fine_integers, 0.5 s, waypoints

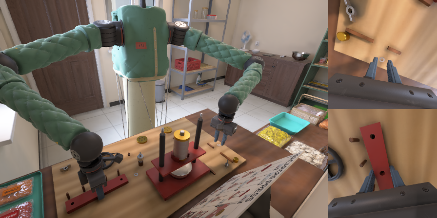R 786 -375 23, 0 0 -100, 97 24 0, 40. L 719 200 38, 0 0 -100, -91 -42 0, 26. Base. Camera 1212 -306 571, -81 33 -49, 36 93 3
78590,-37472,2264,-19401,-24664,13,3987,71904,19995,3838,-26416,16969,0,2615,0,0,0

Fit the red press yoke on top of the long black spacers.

78740,-34344,9981,-19413,-24656,43,2968,71894,19984,3853,-26417,16971,-2,2614,3,-1,2
